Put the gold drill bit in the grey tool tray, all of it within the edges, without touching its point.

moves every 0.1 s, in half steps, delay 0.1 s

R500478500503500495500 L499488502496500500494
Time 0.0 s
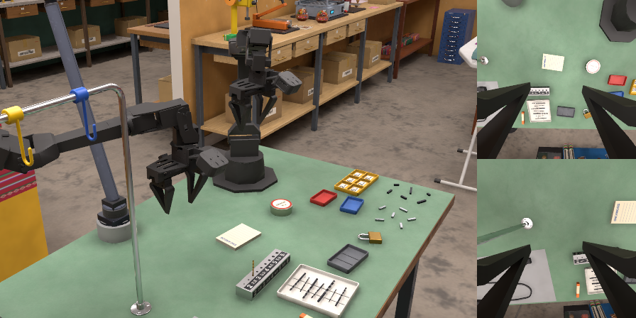C523 R471634493498600499562502578066 L511609543500600502562499578066

L504494497491504500500
L508506490488512498492
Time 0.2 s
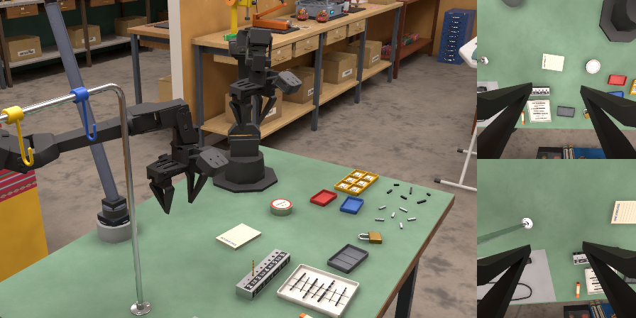C523 R471634493498600499562502578066 L511609543500600502562499578060

L514522476479520497500
L517534461471528498493
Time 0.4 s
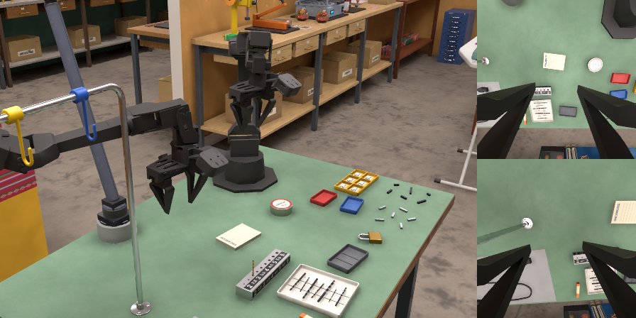C523 R471634493498600499562502578066 L511611542500600500565500576053

L519542449467534498500
L519548444465536497494
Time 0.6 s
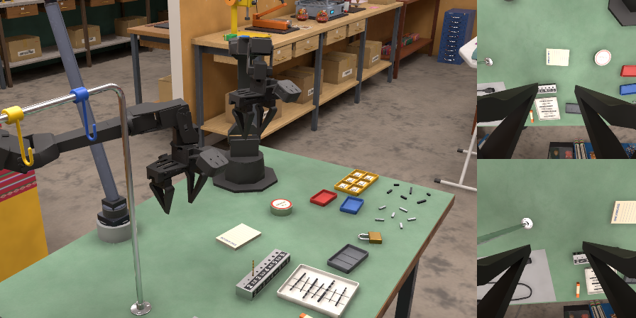C523 R471634493498600499562502578066 L512615538500600493572504570046

L519554442465538497500
L517560441465538497493
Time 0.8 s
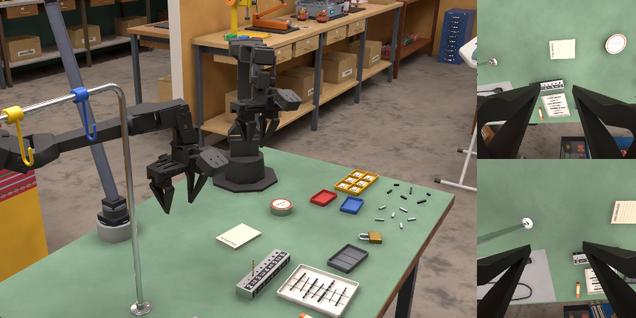C523 R471634493498600499562502578066 L514620533500599486579509561041

L517558441467538498500
L514556442467538498494
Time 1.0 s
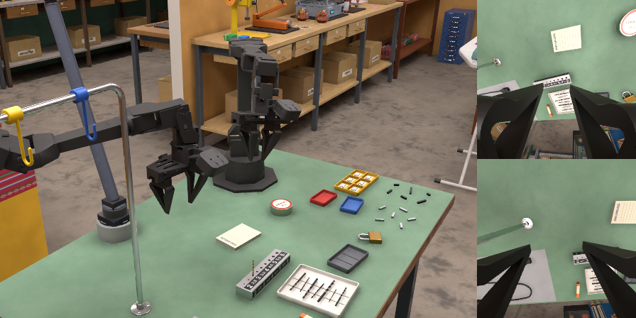C523 R471634493498600499562502578066 L515626529499597478585513550034

L514554442467538498500
L513554443467538498500
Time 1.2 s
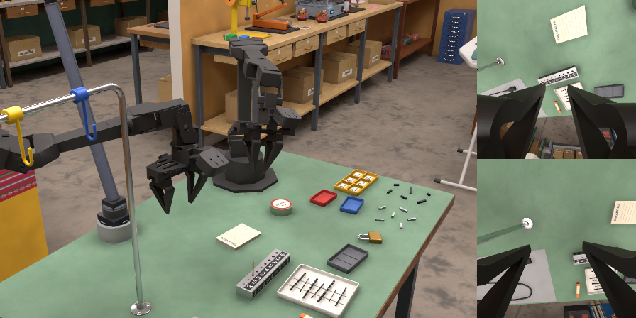C523 R471634493498600499562502578066 L515631524496595470591516539028

L511552447466538499500
L510550449466536499500
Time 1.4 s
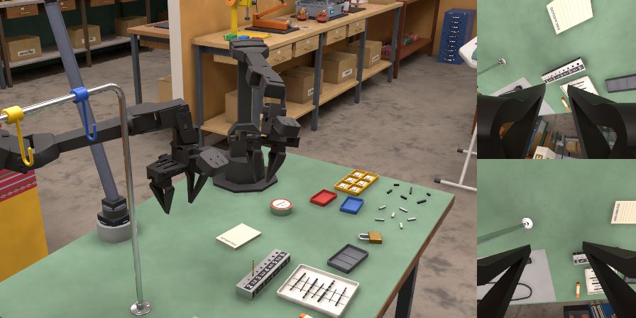C523 R471634493498600499562502578066 L516636520493593463595518527028

L509546450466536499500
L508544452466536499500
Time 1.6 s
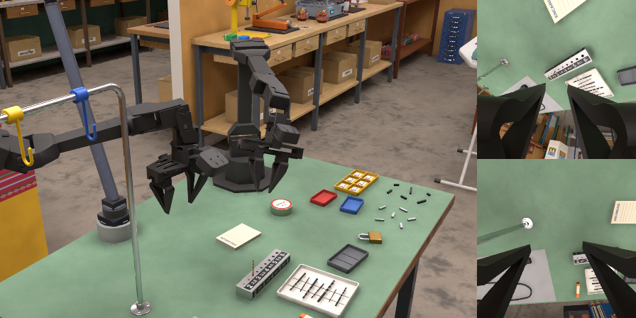C523 R471634493498600499562502578066 L517640516489589456597519514028

L507542454466536499500
L505540457466534499500
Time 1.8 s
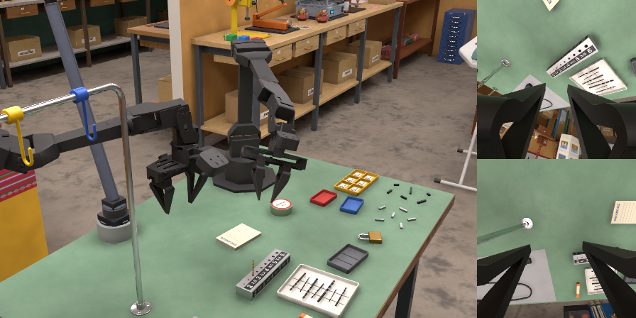C523 R471634493498600499562502578066 L517644513484585450598519500028

L505538457466534499500
L504536459466534499500
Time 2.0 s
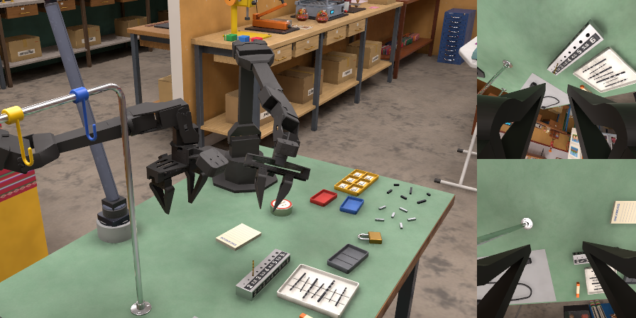C523 R471634493498600499562502578066 L517648510479581445598517488028

L503536463468534500500
L503534465468534500500
